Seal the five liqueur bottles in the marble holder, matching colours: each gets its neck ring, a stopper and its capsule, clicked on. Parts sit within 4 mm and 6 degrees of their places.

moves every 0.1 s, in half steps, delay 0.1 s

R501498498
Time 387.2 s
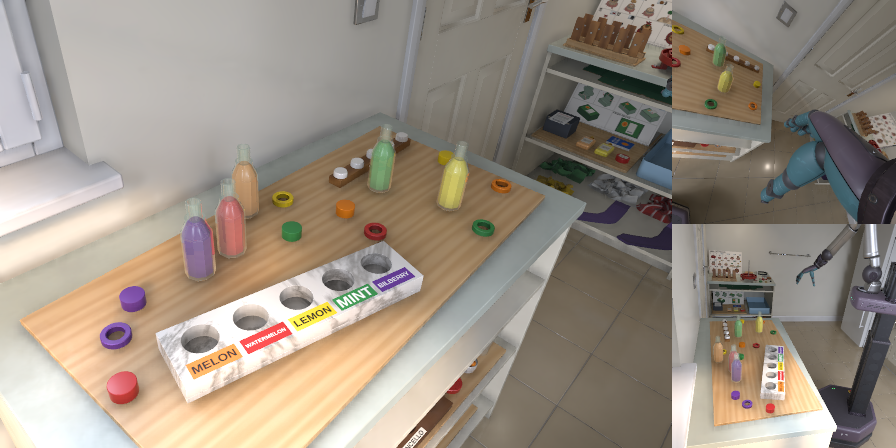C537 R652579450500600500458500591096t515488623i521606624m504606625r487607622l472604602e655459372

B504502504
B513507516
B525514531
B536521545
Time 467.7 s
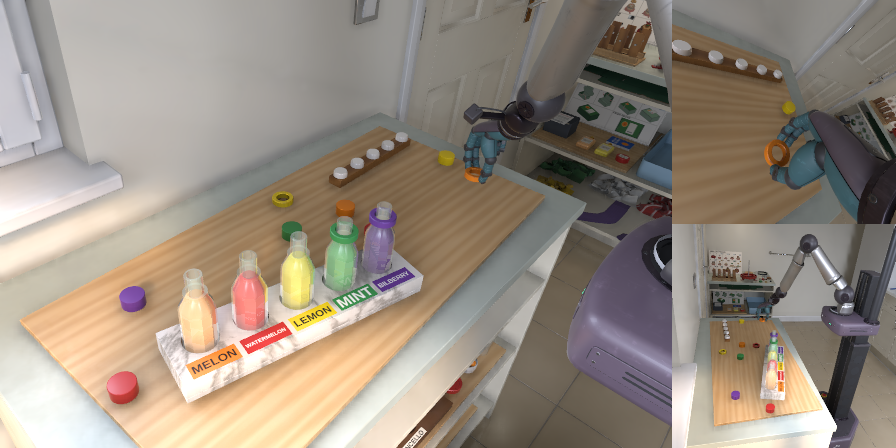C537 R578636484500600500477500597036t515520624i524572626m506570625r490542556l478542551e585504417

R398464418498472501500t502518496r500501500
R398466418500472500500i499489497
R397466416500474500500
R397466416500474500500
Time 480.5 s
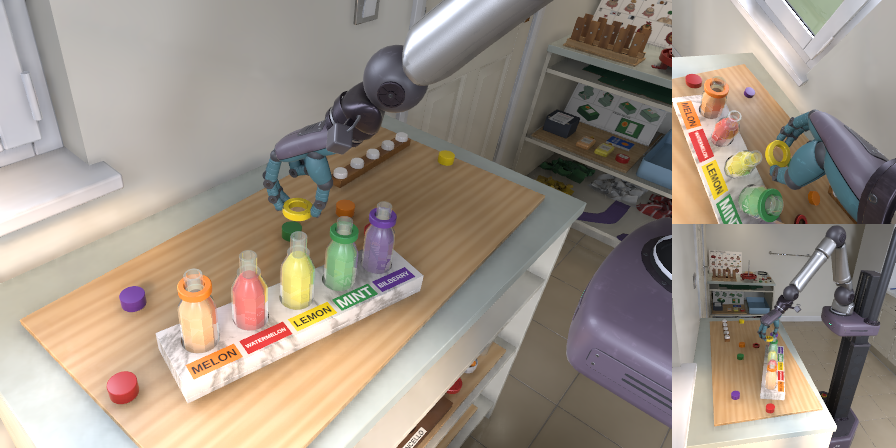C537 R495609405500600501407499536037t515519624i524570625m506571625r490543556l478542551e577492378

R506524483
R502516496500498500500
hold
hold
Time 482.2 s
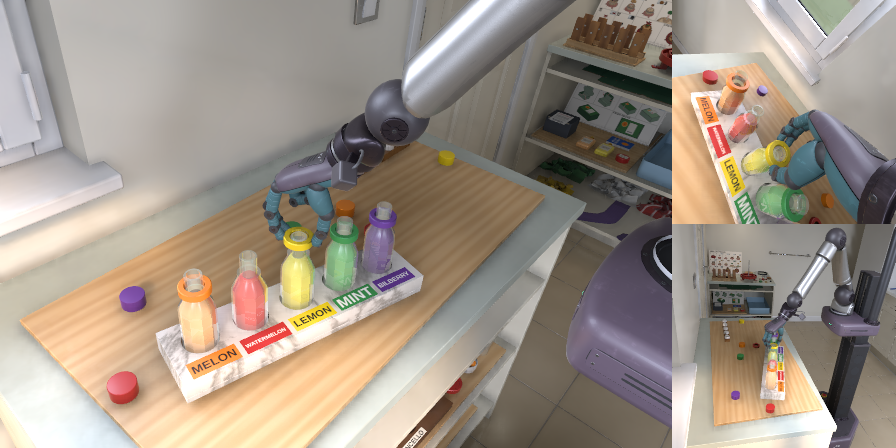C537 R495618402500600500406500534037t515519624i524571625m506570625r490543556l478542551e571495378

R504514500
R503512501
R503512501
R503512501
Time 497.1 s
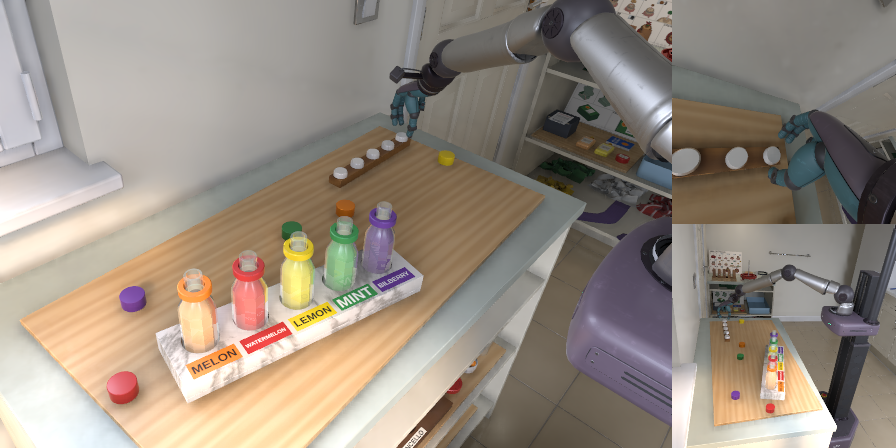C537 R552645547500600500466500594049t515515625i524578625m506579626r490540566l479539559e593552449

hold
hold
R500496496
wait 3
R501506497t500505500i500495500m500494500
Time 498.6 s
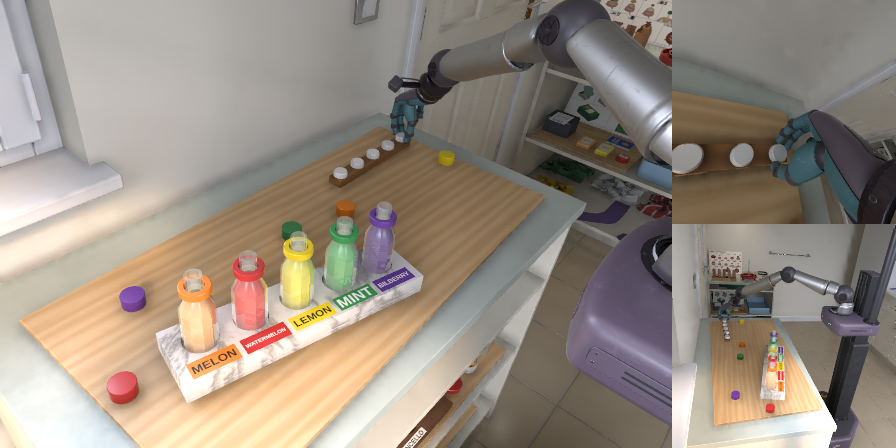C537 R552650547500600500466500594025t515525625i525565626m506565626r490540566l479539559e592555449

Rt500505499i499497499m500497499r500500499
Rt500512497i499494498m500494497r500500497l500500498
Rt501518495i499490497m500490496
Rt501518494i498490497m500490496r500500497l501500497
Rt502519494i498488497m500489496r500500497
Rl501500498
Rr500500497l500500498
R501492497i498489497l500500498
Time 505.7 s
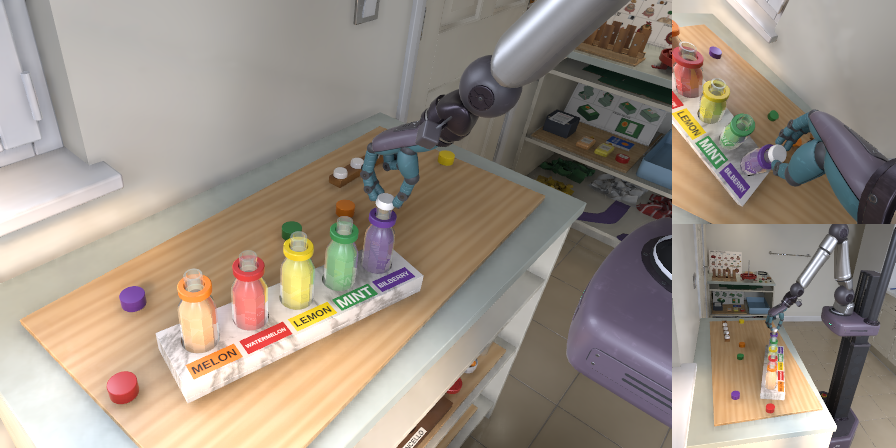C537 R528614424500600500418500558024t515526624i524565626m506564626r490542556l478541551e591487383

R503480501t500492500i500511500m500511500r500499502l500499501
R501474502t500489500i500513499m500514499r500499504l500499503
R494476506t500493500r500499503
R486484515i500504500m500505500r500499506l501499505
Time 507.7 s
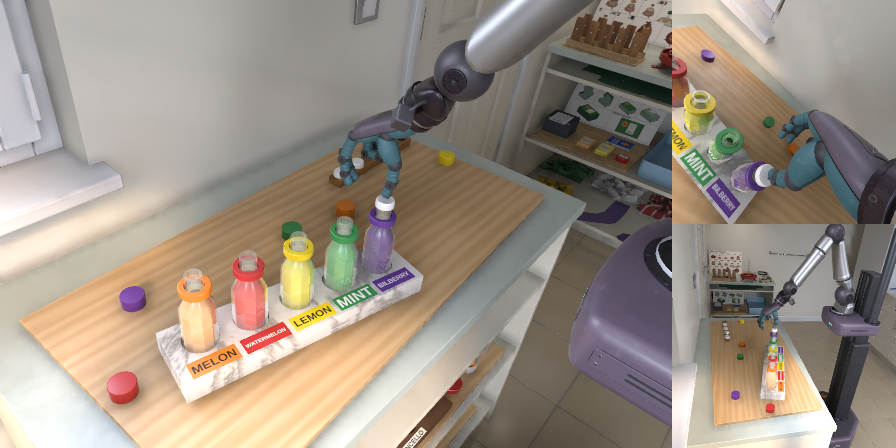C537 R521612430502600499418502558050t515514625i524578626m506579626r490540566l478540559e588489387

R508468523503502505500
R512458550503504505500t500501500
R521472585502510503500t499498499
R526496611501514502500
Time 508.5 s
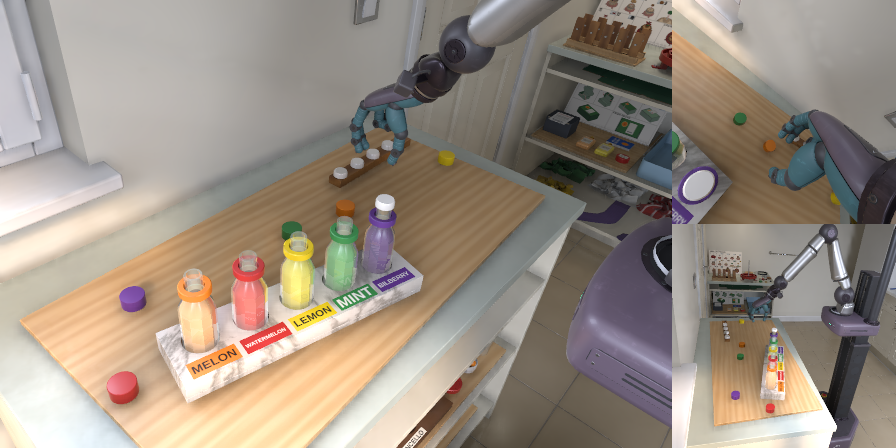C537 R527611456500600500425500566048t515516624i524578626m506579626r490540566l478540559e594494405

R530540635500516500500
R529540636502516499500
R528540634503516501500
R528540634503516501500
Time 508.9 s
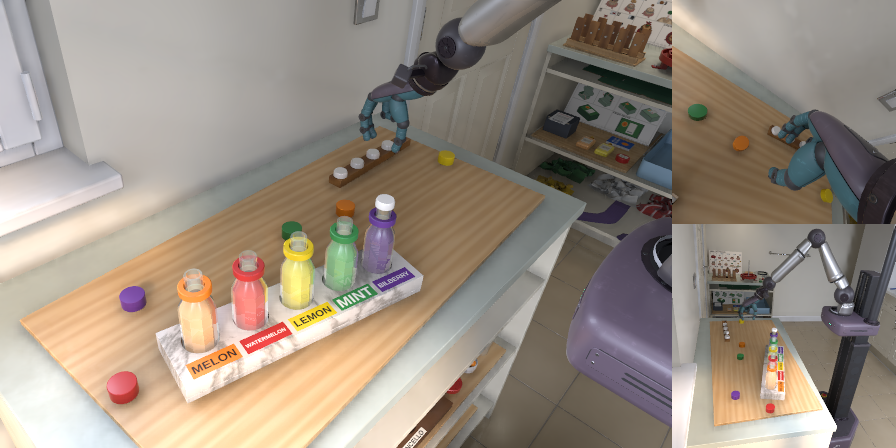C537 R532618480500600499432501573048t515516625i524578626m506579626r490540566l478540559e595503419

R529540633501516502500
R529542633500516500500
R528542634500516500500
R527544632502516499500
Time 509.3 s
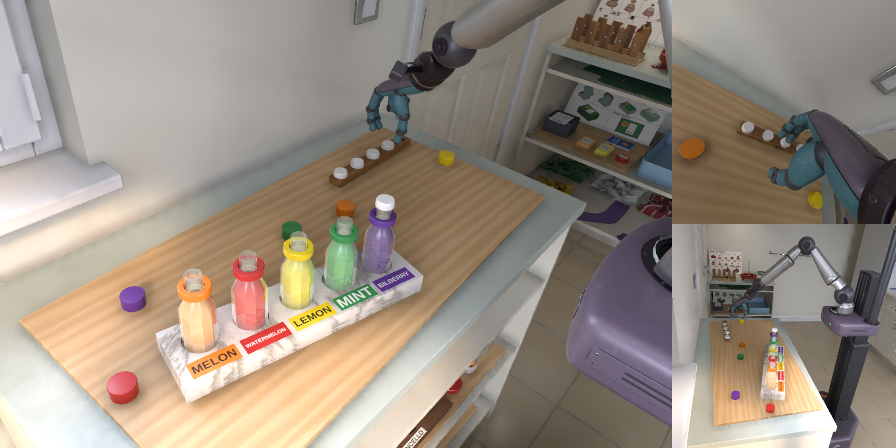C537 R536625503500600499439501579048t515516625i524578626m506579626r490540566l478540559e596516432

R526548630503516501500
R527552625503516501500
R524560608503514501500
R519564586503510501500
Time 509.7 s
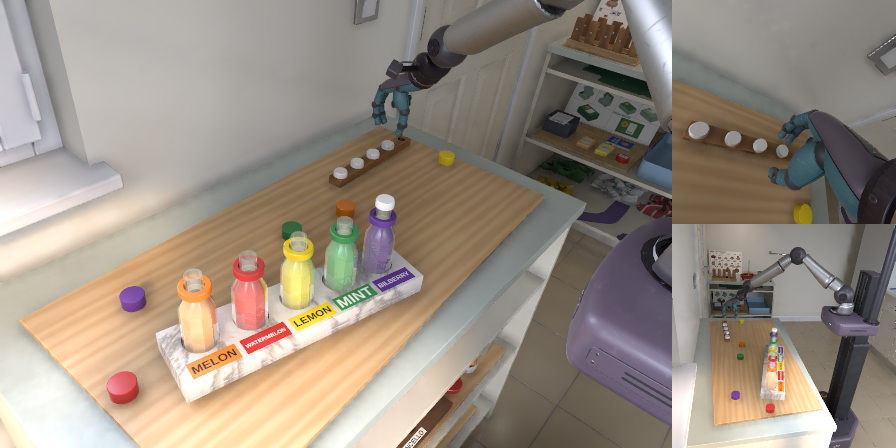C537 R541634526500600500446500584048t515516625i524578626m506579626r490540566l478540559e595533443

R512560553
R506548527500504500500
R503528510
R501512502
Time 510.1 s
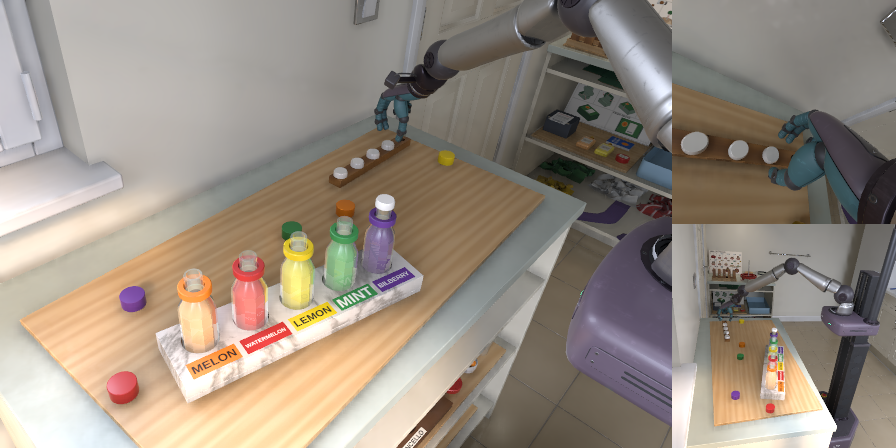C537 R543644535500600499450501586048t515516625i524578626m506579626r490540566l478540559e594544447

hold
hold
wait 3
R498496497
hold
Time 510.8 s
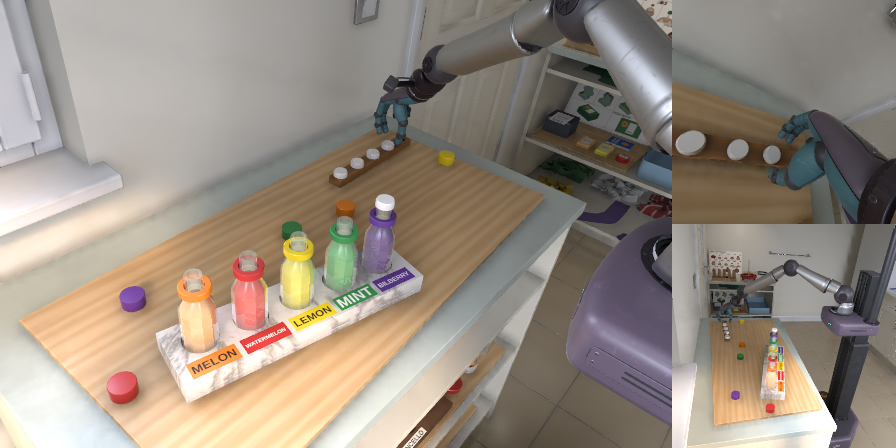C537 R543645535500600500450500587048t515516625i524578626m506579626r490540566l478540559e594545447

hold
R500498496
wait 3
R502506499t500505500i500494500m500494500
R502514499
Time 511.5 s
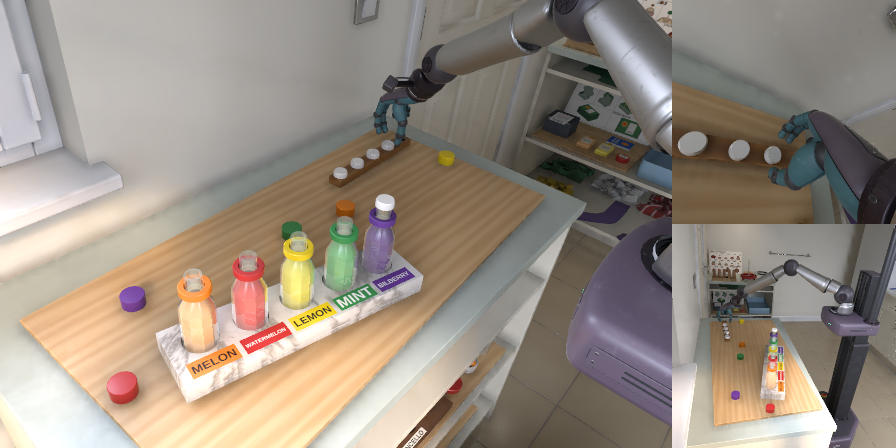C537 R542644535500600500450500587048t515516625i524578626m506579626r490540566l478540559e594545447

R501522497t500505500i500494500m500494500
R501522497503500501500t500505500i500494500m500494500
R501520497t500504500i500494500m500494500
R501514497t500504500i500494500m500494500
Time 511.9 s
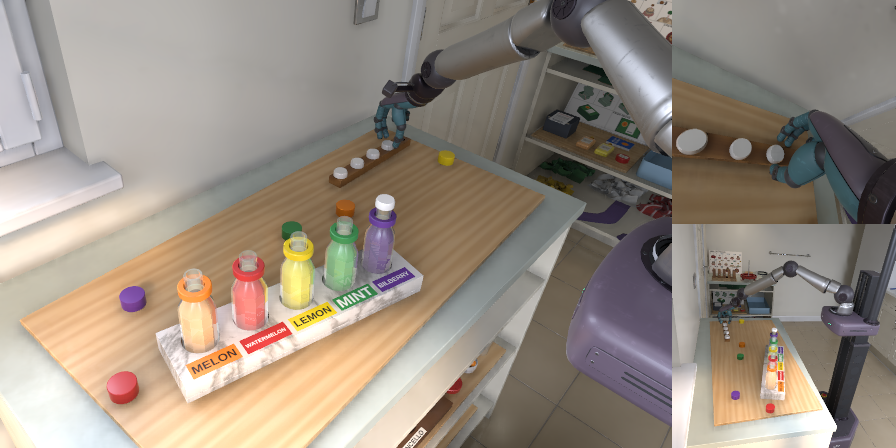C537 R542648535500600500450500587033t515522625i524570626m506570626r490540566l478540559e594547448

R501508497500500500500t500505500i500494500m500494500
Rt500505500i500494500m500494500
R501500497t500501499i499498499m500499499
Rt500508498i499495498m500496498r500500499
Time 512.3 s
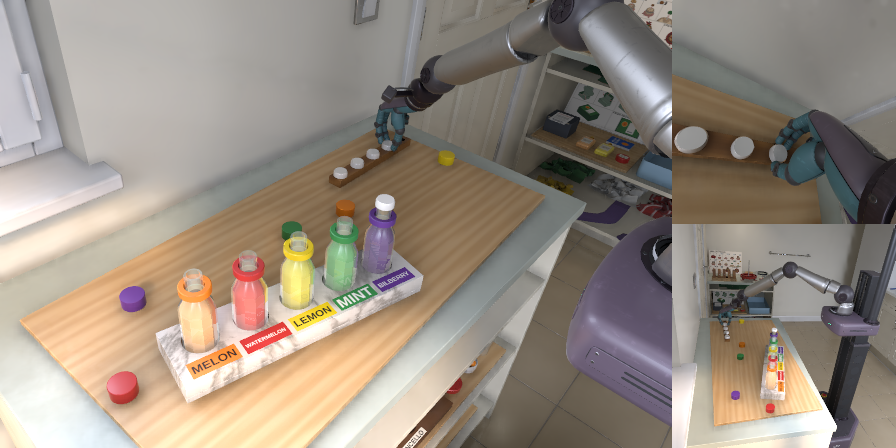C537 R542650535500600500450500587026t515525625i524565626m506565626r490540566l478540559e593548448

Rt501515496i498492497m500493497r500500497l501500498
Rt502519495i498489497m500491496
Rr500500497l501501497
Rm500491496r500500497
Rm500491497l500500498
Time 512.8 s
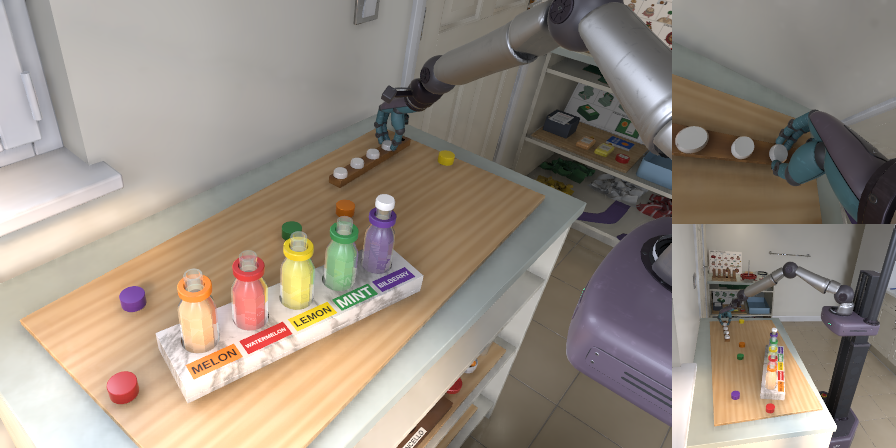C537 R542650535500600500450500587023t515527624i524565625m506565625r490540563l479540556e593548448

Rr500500497l500500498
R501492497
R501482497r500501497l500501498
R501466497
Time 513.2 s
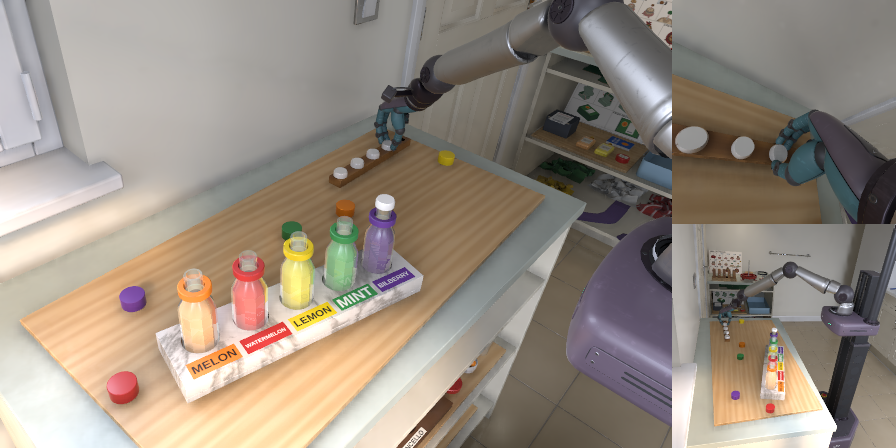C537 R542649535500600500450500587022t515527624i524564625m506564625r490540559l479541554e593547448

R501452497r500501498l500501498
R500438491
R496424477500496500500r499501498l500501498
R489422449500492500500
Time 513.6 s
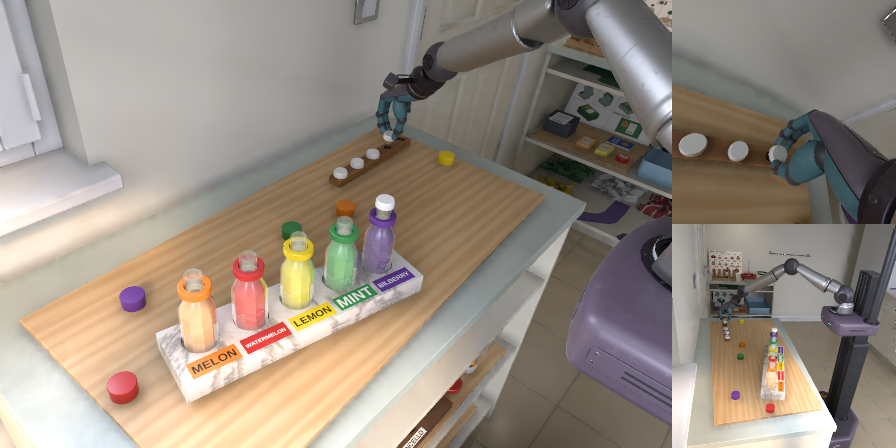C537 R542640534500600500450500586022t515527624i524564625m506564625r490541557l478542552e594540446

R480426417500488500500
R475436390500486500500
R471446376500484500500
R470454370500482500500
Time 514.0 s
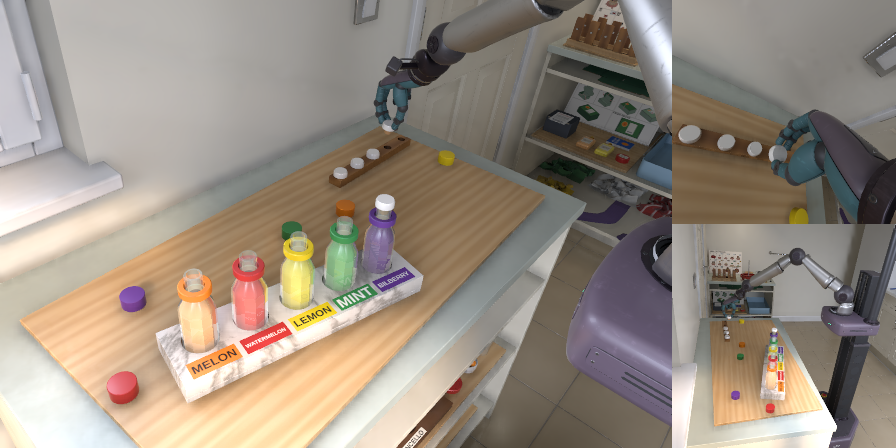C537 R538628518500600501443499582022t515527624i524564625m506564625r490542556l478542551e595523437

R471460367498480501500
R471462367497480499500
R471462367497480499500
R471462367499482498500
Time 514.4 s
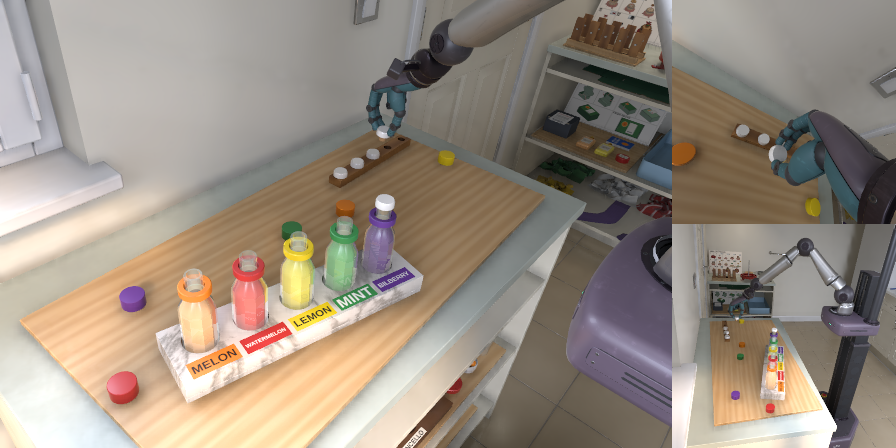C537 R532621495500600500434500575022t515527624i524564625m506564625r490542556l478542551e596510427

R471464367500482500500
R471464367500482500500
R471464367498482501500
R471464367498480501500
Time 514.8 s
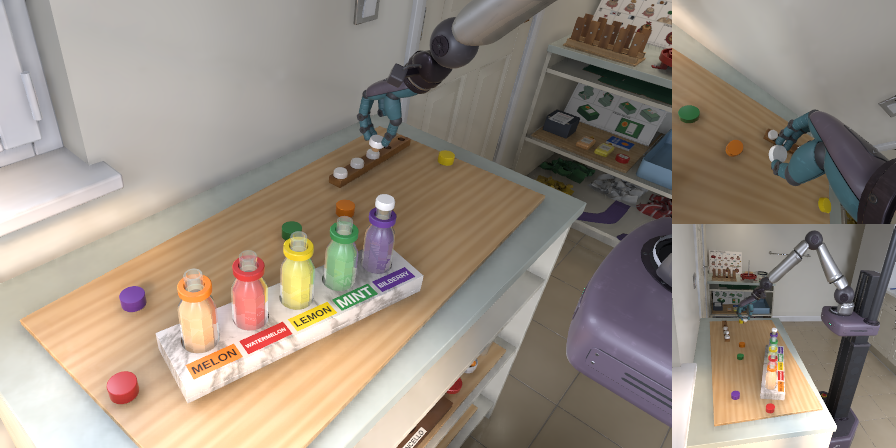C537 R527615473500600501426499568022t515527624i524564625m506564625r490542556l478542551e595500415

R469464368498480501500
R469466368499480498500
R472466369499482498500
R471466367500482500500
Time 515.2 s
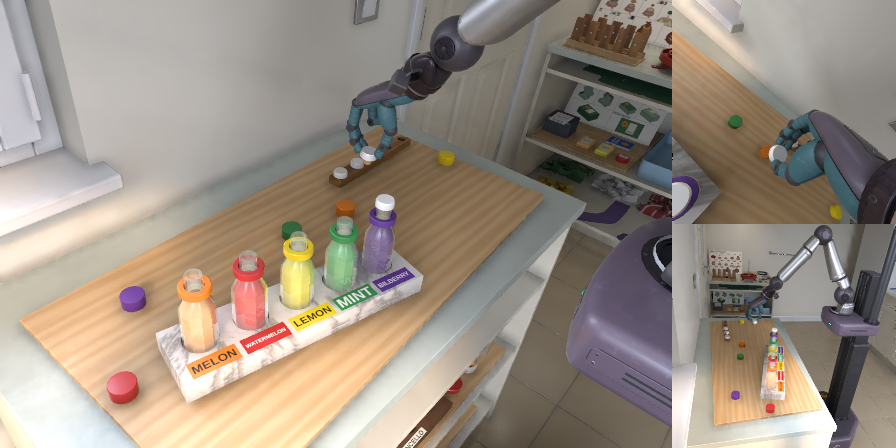C537 R521609450500600500419500558022t515527624i524564625m506564625r490542556l478542551e594492402

R471466367500482500500
R472470369500480500500
R472476369498480501500
R473490380498482501500
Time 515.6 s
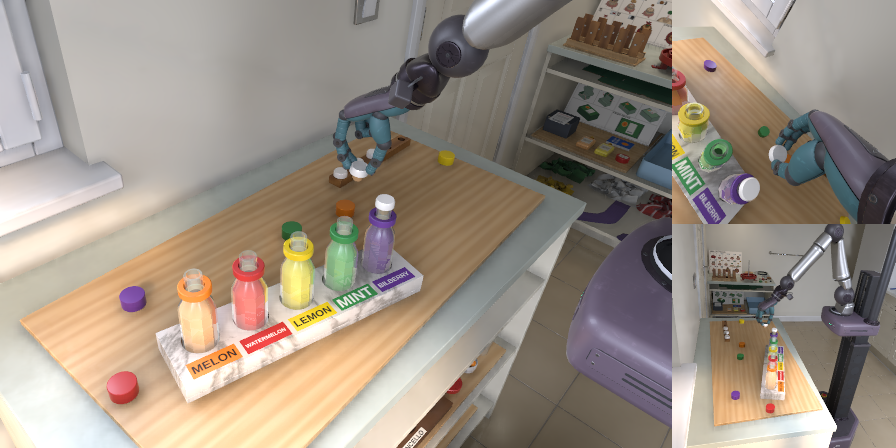C537 R516605430500600501414499550022t515527624i524564625m506564625r490542556l478542551e594488391

R478508395498486501500t501518495i499491498r500501500
R484524424500490500500
R491532457
R499530482
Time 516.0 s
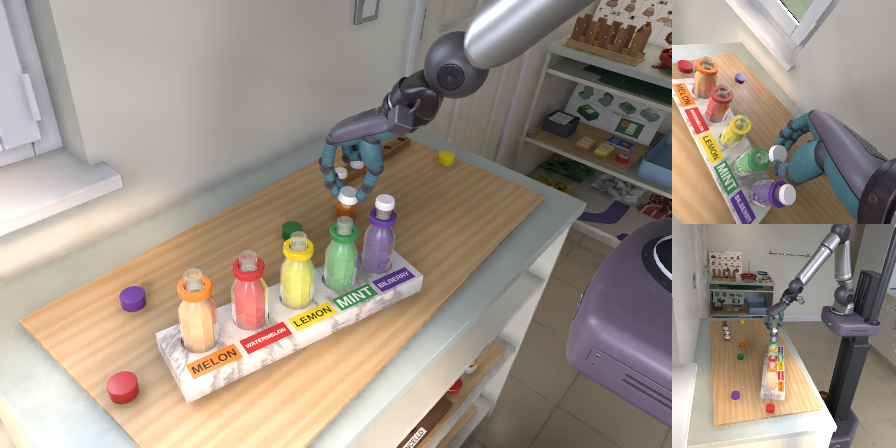C537 R512606413500600500410499543022t515527624i524563626m506564625r490543556l478542551e591487381

hold
hold
hold
hold
hold
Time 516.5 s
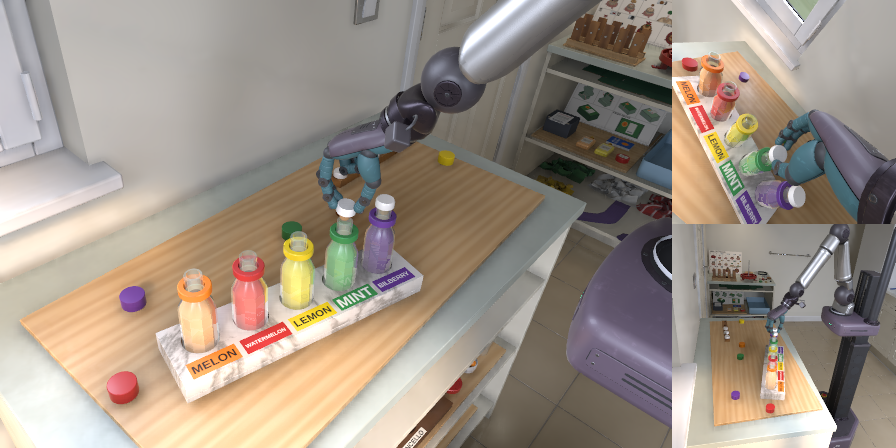C537 R512610412500600500410500543022t515527624i524563626m506564625r490543556l478542551e587488381

hold
R505498502
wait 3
R503500501499500498500
R499502503495500491500
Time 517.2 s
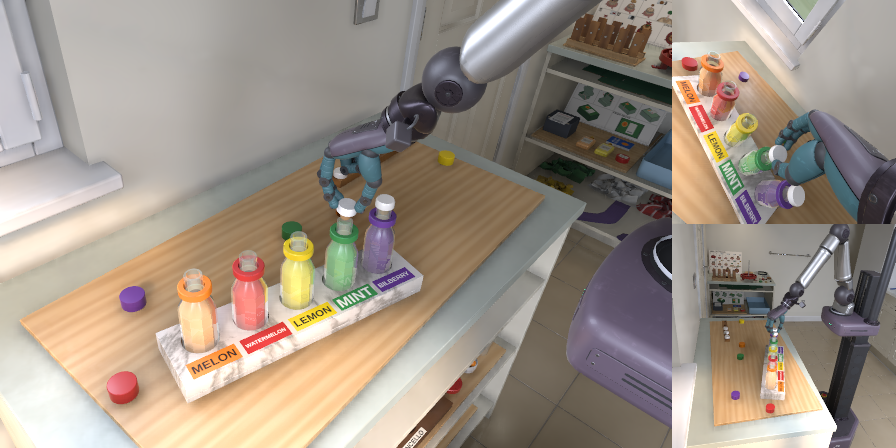C537 R512610412500600500410500543022t515527624i524563626m506564625r490543556l478542551e588488381

R496506505491500484500
R496508505492500486500
R498512501
R503514501498500497500
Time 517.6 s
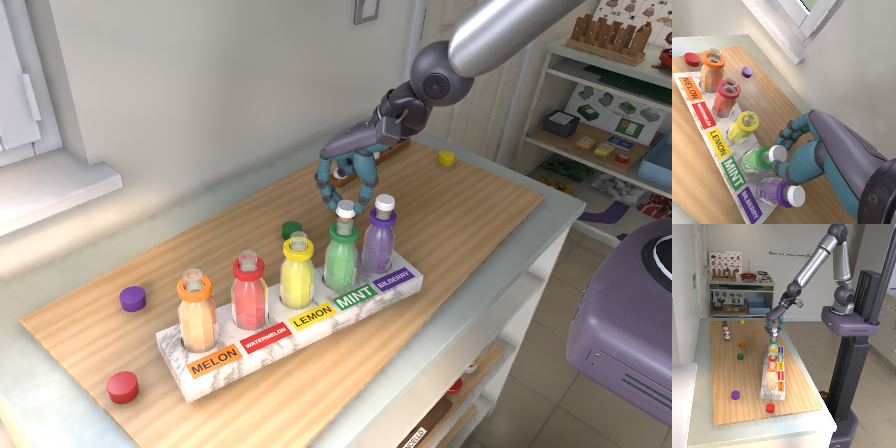C537 R512611413507600496410508543022t515527624i524563626m506564625r490543556l478542551e586489384

R502514499
R501512502
R503512501
R503510501
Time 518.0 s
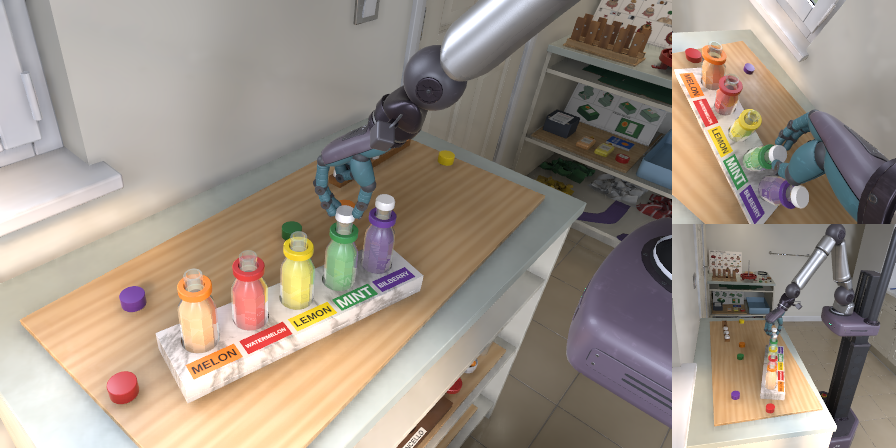C537 R512613413508600496410509542022t515527624i524563626m506564625r490543556l478542551e584490385

hold
R504498500
hold
R503498501
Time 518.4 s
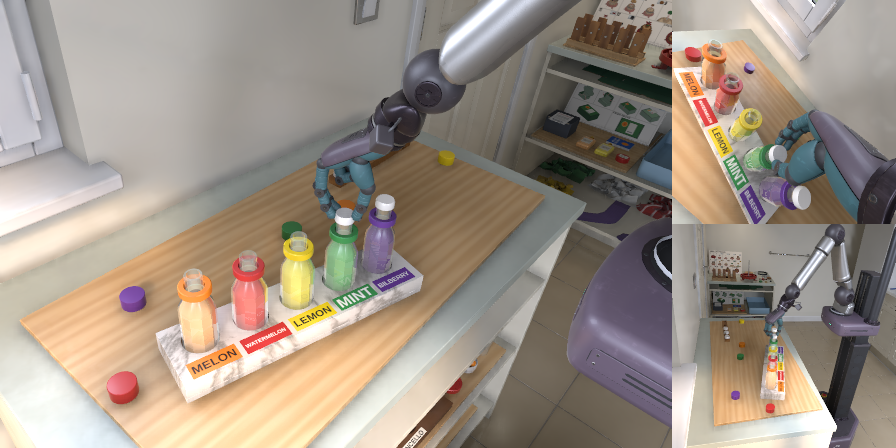C537 R512614413508600496410509542022t515527624i524563626m506564625r490543556l478542551e584490385

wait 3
R503498501t502514497i499494498m499494498
R503496501t501505499i500498499m500498499
R503492501t500499500i500501500m500501500
R504488500501500502500t500497500i500503500m501503500
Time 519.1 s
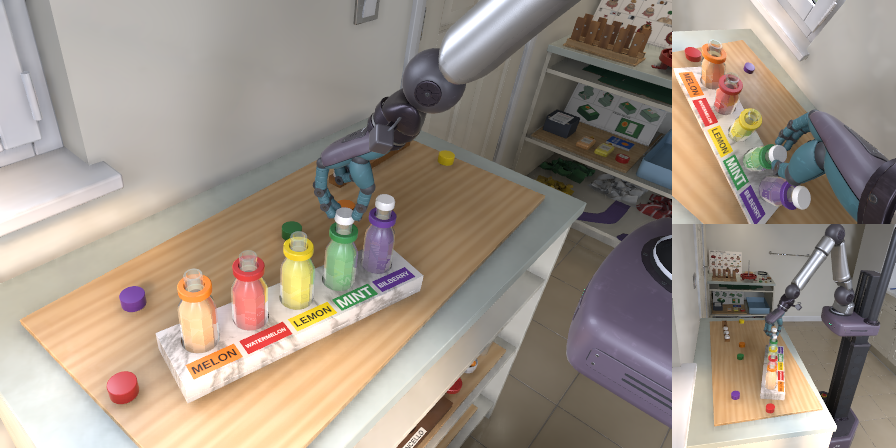C537 R512614413508600496410509542023t515526624i525564626m506564625r490543556l478542551e584490385

R504480500505500509500t500495500i500505500m500505500
R506474499507500517500t500487500i499515500m500514500r500500503l501498502
R498476504507500517500t500491500i499513500m500512500r500499504l500499503
R487484510i499508500m500508500r500498507l501498506
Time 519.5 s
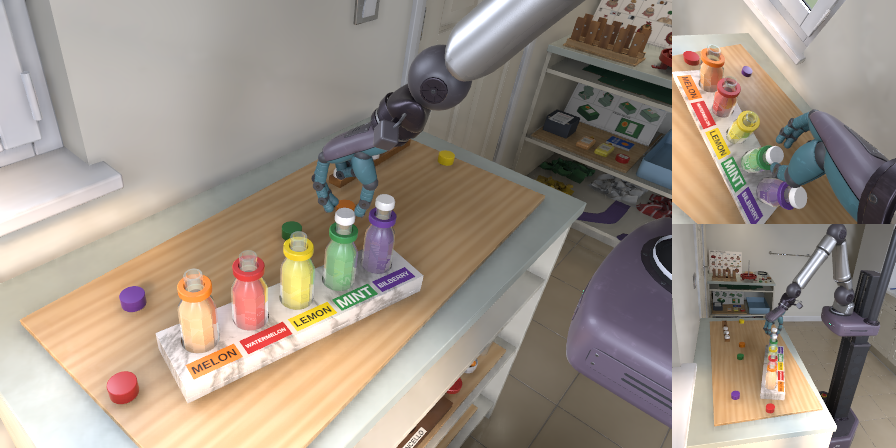C537 R512610413502600499410503543042t515518625i524574626m506574625r490542558l478541552e587488383

R475492517r500499504l500499503
R468498520r500501503l501498503
R473504518r500500502l501499503
R482512513r500500502
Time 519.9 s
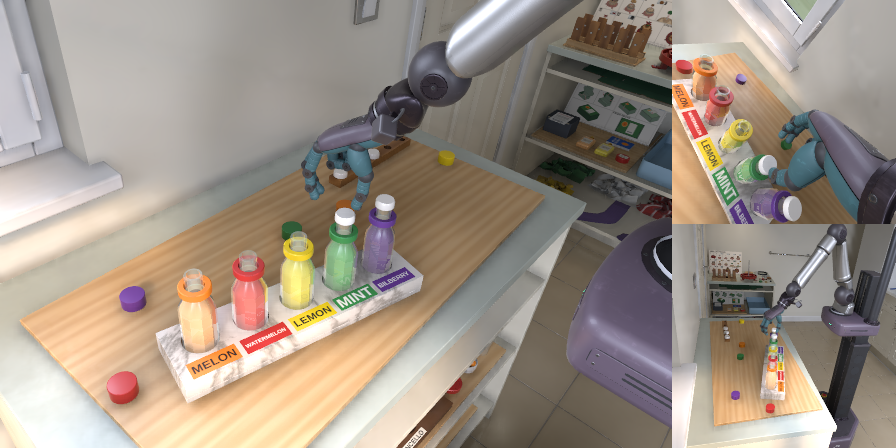C537 R507609416500600500410500543049t515515624i523579626m506578625r490542563l479539557e584490385

R494522506l500500502
R499528503r500499501
R503530501r500499501
R504532500
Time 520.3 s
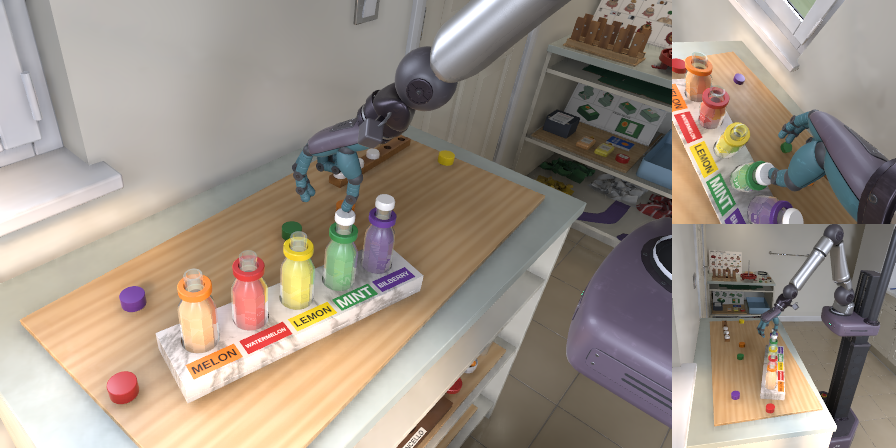C537 R505612417499600500410500543050t515514624i523579626m506578625r490541565l479539559e582491386

Rt500503500r500500501
R506530499
Rt501504501
hold
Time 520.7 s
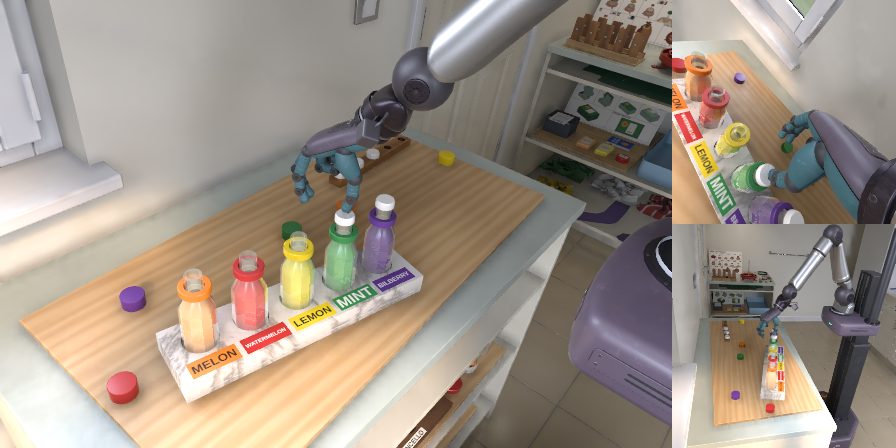C537 R505612417501600499410501543050t514513624i523578626m506578625r490540566l479539559e581492387

Rt501504501
Rt501504501
R507518501t501505501
R507496501
R509476511
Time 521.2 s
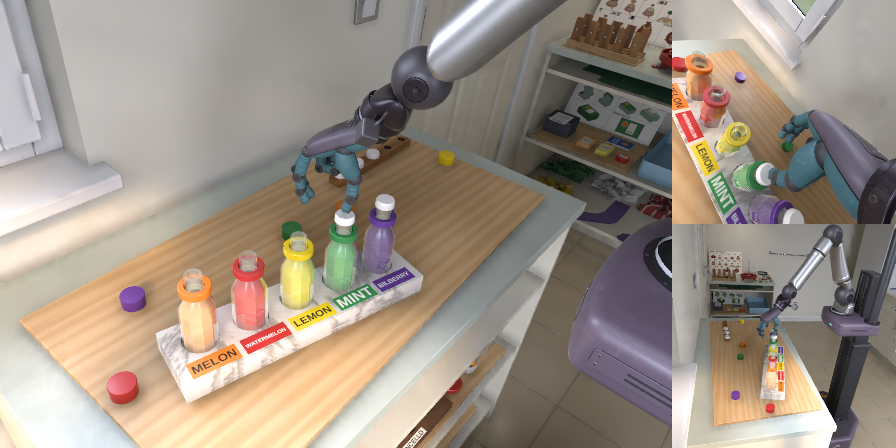C537 R505612417502600499410502543048t515516624i523578626m506578625r490540566l479539559e582492387

R510460529503504505500t501503501
R518460556502508503500t500499500
R526478586501512502500t500497500
R532502609501514502500
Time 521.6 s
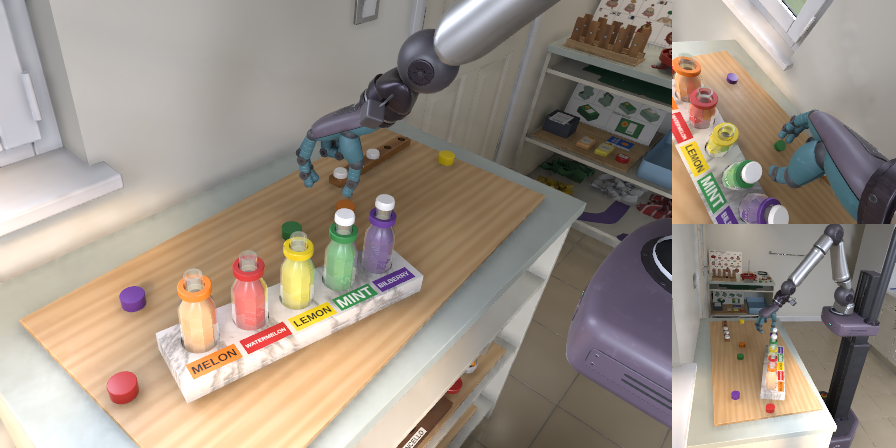C537 R507607425500600500411500546047t515517625i523578626m506578625r490540566l479539559e587490389

R534520621500516500500
R534528625500518500500
R537532626500518500500
R537534626501518502500
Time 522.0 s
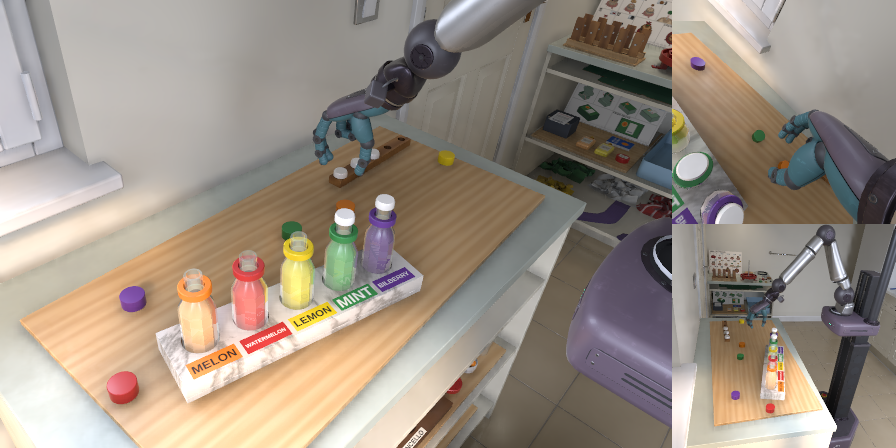C537 R512611446500600499416501555048t515516625i523578626m506578625r490540566l479539559e588495402

R537536626501518502500
R534536625503518501500
R534536625502518499500
R536536624500518500500
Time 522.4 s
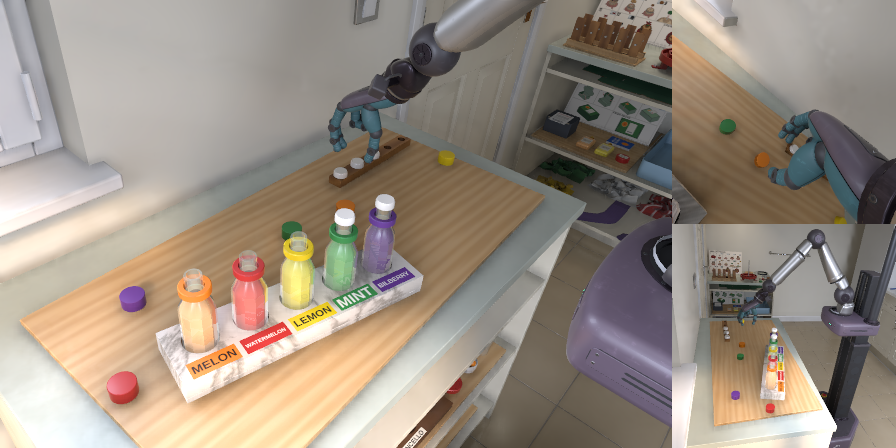C537 R518618468500600500423500563048t515516625i523578626m506578625r490540566l479539559e589502415

R535538623500518500500
R535538623501518502500
R533538624503518501500
R533538624503518501500
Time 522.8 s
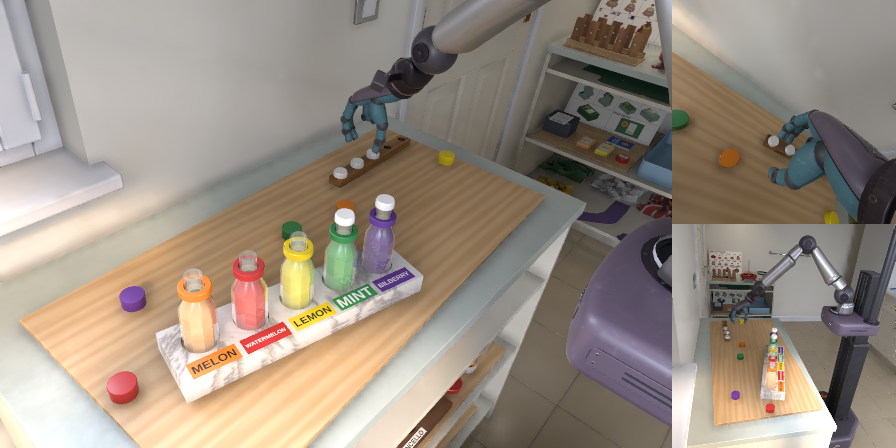C537 R524624490500600500430500571048t515516625i523578626m506578625r490540566l479539559e590511426

R535540623500518500500
R534544621500518500500
R533548619500516500500
R530554605503516501500
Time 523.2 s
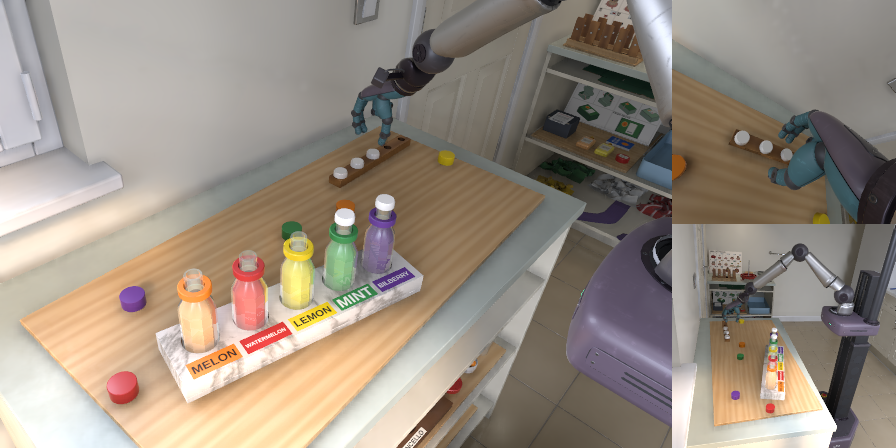C537 R529631508500600499437501577048t515516625i523578626m506578625r490540566l479539559e591521434

R524560587503512501500
R517558559503508501500
R512550533
R505536513
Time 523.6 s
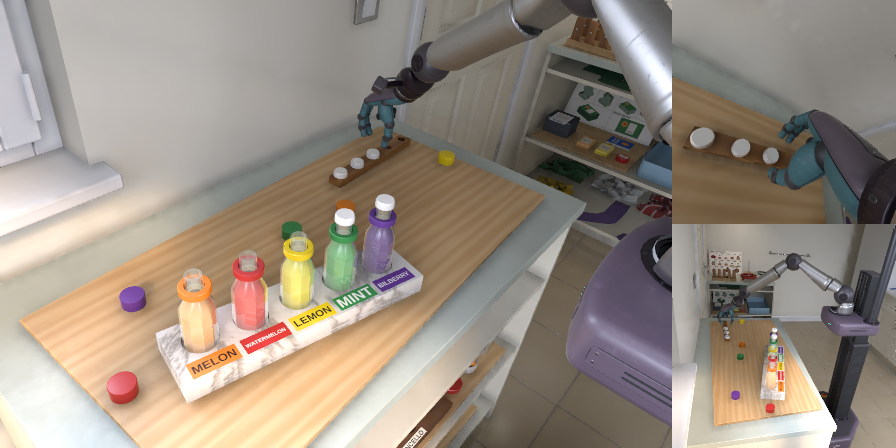C537 R533642523500600500442500581048t515516625i523578626m506578625r490540566l479539559e591537443

R501518502500502500500
hold
R501500497
hold
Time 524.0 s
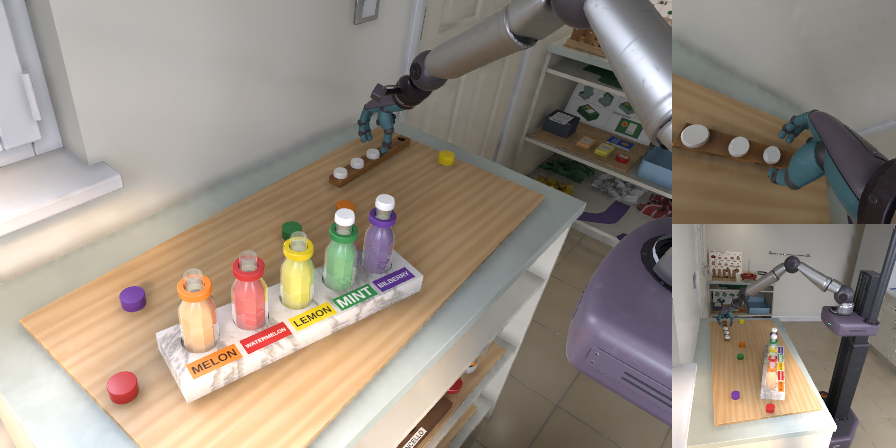C537 R533644524500600500443500582048t515516625i523578626m506578625r490540566l479539559e590539444

hold
hold
R501498497
R500498496
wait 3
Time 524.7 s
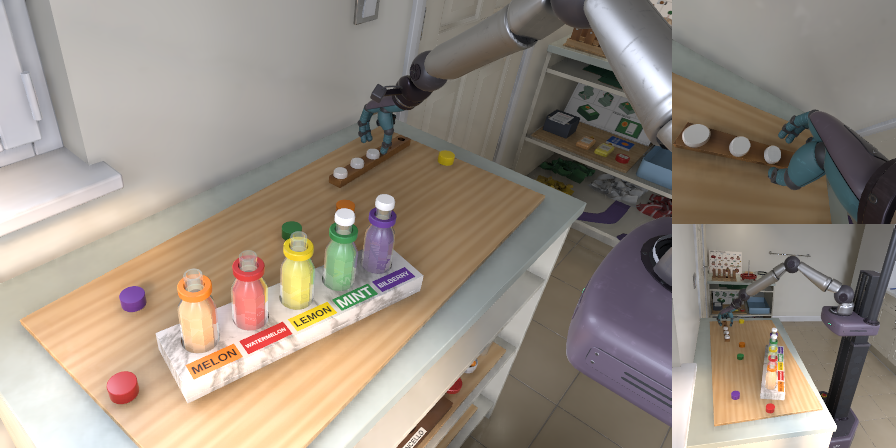C537 R533645524500600500443500582048t515516625i523578626m506578625r490540566l479539559e590539444

R499506498t500506500i500494500m500495500
R499512498
R499522498i500494500m500495500
R499522498t500506500i500494500m500495500
R501520497i500494500m500495500
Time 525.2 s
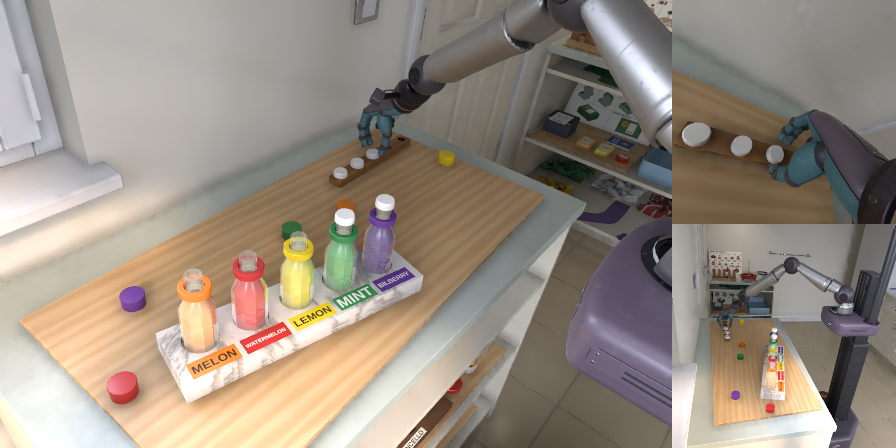C537 R533648524500600500443500582035t515522625i523571626m506572625r490540566l479539559e590541445

R502514499t500505500i500493500m500495500
Rt500506500i500493500m500495500
R502502499t500506500i500496500m500495500
Rt499501499i500499499m500495500
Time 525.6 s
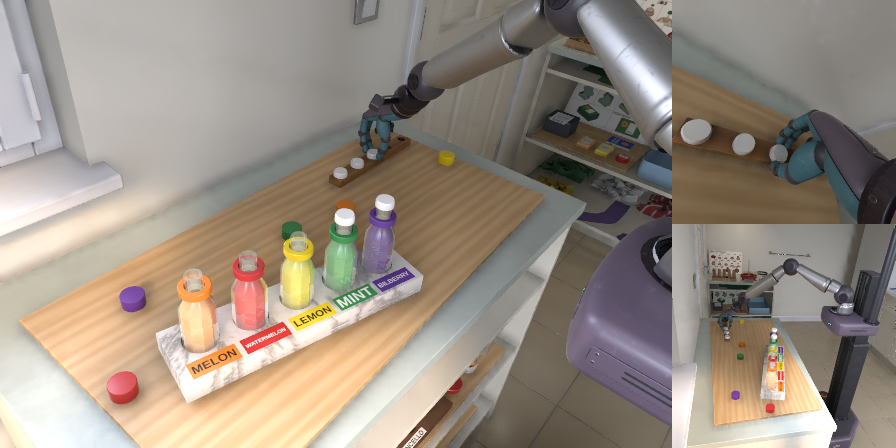C537 R533649524500600500443500582025t515526626i524566626m506566626r490540566l479539559e589542445

Rt500506498i500495498m500498499
Rt500513497i499491498m500496498r500500498l500501499
Rt501520494i498488497m500493496r500500497l501500497
Rl501501497
Rt502521494i498488496m499492497r500500497
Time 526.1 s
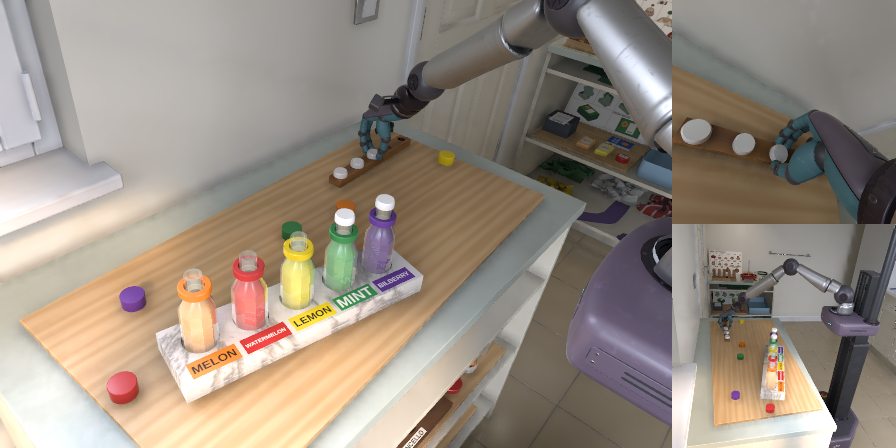C537 R533650524500600500443500582023t515527625i524565626m507566625r490540564l479539557e589542445

Rr500500497l501500498
Rl500500498
R502492499r500500497l500500498
R502482499
